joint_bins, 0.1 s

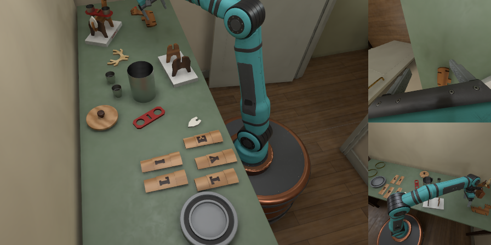R joints 56 12 82 -23 88 27, 393 -637 154, -35 -18 -92, 92 11 -37, 96. Camera 628 664 894, -18 -60 -78, -96 29 0

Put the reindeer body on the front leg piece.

134 136 119 139 128 126 222
